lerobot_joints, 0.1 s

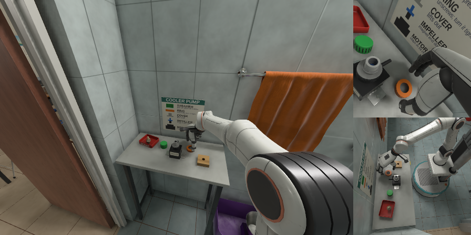R joints -15 10 100 -6 37 -15, 668 188 55, 1 1 -100, 95 30 1, 84, tips 21 14 176, 33 120 178, 9 119 178, -14 57 94, -30 56 84. Torso joints 311. Camera 31 173 586, 87 16 -46, 18 -98 0
{"j1.pos": -14.5, "j2.pos": 10.3, "j3.pos": 100.1, "j4.pos": -5.9, "j5.pos": 37.4, "j6.pos": -14.8, "grip.pos": 62, "thumb_x.pos": 21.3, "thumb_y.pos": 14.3, "thumb_z.pos": 176.2, "index_x.pos": 33.4, "index_y.pos": 119.6, "index_z.pos": 178.4, "middle_x.pos": 9.0, "middle_y.pos": 119.3, "middle_z.pos": 177.9, "ring_x.pos": -14.1, "ring_y.pos": 56.8, "ring_z.pos": 93.6, "little_x.pos": -30.3, "little_y.pos": 55.5, "little_z.pos": 84.4, "t1.pos": 310.8}

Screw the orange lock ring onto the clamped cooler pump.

{"j1.pos": -14.5, "j2.pos": 10.3, "j3.pos": 100.1, "j4.pos": -6.0, "j5.pos": 37.2, "j6.pos": -14.6, "grip.pos": 62, "thumb_x.pos": 21.3, "thumb_y.pos": 14.9, "thumb_z.pos": 176.7, "index_x.pos": 33.5, "index_y.pos": 120.2, "index_z.pos": 178.4, "middle_x.pos": 8.9, "middle_y.pos": 118.6, "middle_z.pos": 177.8, "ring_x.pos": -14.2, "ring_y.pos": 56.7, "ring_z.pos": 93.9, "little_x.pos": -29.8, "little_y.pos": 55.6, "little_z.pos": 84.7, "t1.pos": 310.8}
